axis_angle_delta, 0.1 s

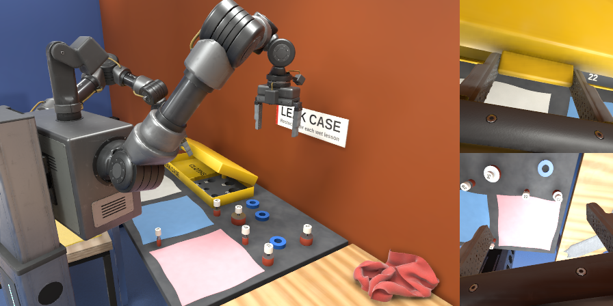R 433 -423 1180, 0 0 -100, 0 -100 0, 110. L 567 99 960, 41 -15 -90, -33 -94 0, 80. Base. Camera -350 -877 1427, 74 59 -34, 63 -78 1

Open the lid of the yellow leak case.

right position: 0.0 0.0 0.0
left position: 1.5 -0.5 2.4; rotation: -0.30 -0.95 -0.01 4.7; gripper: 7.4
base: 0.0 0.0 0.0
